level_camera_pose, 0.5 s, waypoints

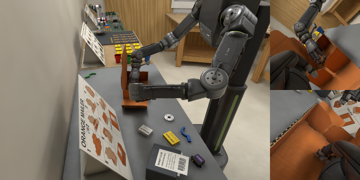R 5 649 996, -1 100 -1, -17 -1 -99, 81, tips 12 -11 103, 18 89 104, 4 89 105, -11 90 102, -23 85 87. L 3 558 750, -11 94 32, -2 32 -95, 19, tips 13 -18 104, 13 -61 105, 5 -37 62, -8 -34 55, -18 -33 50. Base. Camera 1463, 0 57 82, 100 1 0
R501662499499600499483499401081t500500500i500500500m500500500r500500500l500500500 L501640437489594532498532405019t500500500i500500500m500500500r500500500l500500500 B500500500

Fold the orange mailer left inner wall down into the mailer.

R502665499500600504483504401081t500501500i500499501m498500503r500499500l499503498 L500640431500592540501540408019t500501500
